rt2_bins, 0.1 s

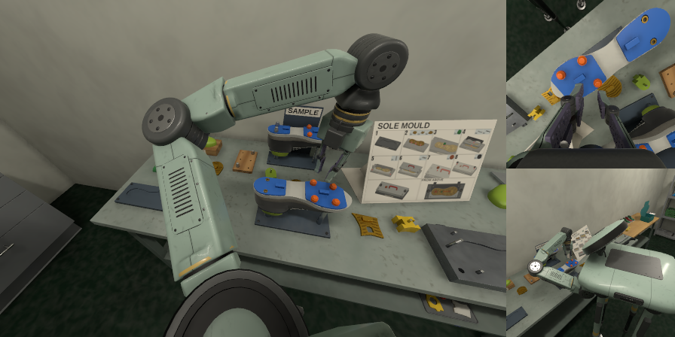R 502 -268 1034, 0 0 -100, 84 54 0, 24. Base. Head -12 45. Camera 236 -17 1350, 69 -15 -71, -21 -98 0

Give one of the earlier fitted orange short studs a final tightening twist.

0 130 131 124 128 128 128 204 128 128 128 128 128
